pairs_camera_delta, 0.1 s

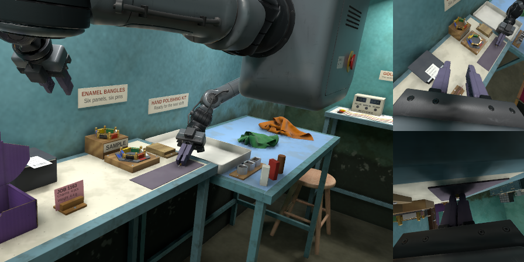R -51 99 1136, -33 70 -63, 94 18 -29, 7. L -316 -102 775, -1 45 89, 99 11 -5, 34. Base. Camera 436, 9 -96 -28

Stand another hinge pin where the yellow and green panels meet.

R: position x=-1 y=-5 z=-2 rotation rx=+0.9 ry=-0.1 rz=+0.6 grip=-7 | L: position x=+0 y=+0 z=+0 | base forward=+0 left=+0 turn_left=+0.0
